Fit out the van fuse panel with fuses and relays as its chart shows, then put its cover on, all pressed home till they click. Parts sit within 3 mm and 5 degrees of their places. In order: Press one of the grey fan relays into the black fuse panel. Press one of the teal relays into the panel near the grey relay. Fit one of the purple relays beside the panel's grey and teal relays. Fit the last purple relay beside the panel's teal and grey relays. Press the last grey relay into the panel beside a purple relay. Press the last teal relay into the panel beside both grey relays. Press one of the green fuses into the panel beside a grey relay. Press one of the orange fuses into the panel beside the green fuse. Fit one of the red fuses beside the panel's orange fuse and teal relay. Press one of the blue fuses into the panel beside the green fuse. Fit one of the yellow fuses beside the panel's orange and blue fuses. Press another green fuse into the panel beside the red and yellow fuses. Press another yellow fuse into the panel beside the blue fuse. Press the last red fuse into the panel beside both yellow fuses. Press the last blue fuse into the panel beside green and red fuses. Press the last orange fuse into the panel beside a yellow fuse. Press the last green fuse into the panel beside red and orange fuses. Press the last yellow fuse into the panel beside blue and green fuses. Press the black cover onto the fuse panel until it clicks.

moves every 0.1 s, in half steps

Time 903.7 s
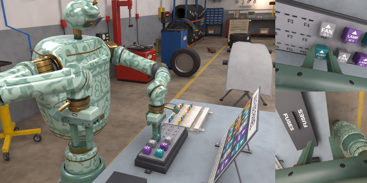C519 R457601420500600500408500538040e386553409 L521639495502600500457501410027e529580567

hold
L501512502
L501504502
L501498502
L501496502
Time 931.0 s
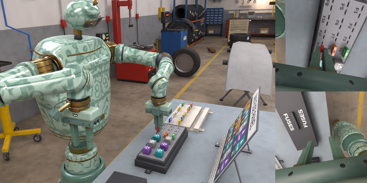C519 R457601419500600500408500538040e386553409 L523634507501600501590500457007e535568577

L501512502
hold
hold
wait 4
L501500502
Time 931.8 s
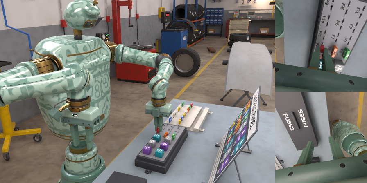C519 R457601419500600500408500538040e386553409 L523634507501600501590500457007e535569577

hold
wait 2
L499502498
L499508498501500502500
L499514498
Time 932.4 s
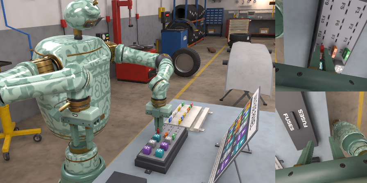C519 R457601419500600500408500538040e386553409 L523635507500600501590500457007e535570577

L500516500
L500518500
L498520501
L498524501
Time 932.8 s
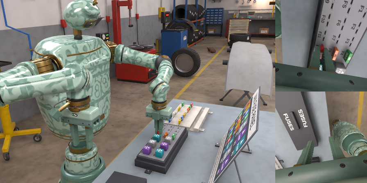C519 R457601420500600500408500538040e386553409 L523638507500600501590500457007e534572576

L498524501
hold
L498512501
L498504501
L498498501
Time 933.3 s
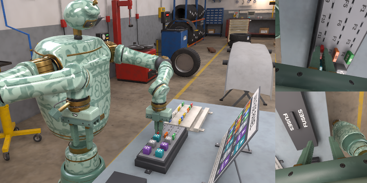C519 R457601420500600500408500538040e386553409 L523639507500600501590500457007e534573576

L498496501
hold
hold
L498496501500500500515
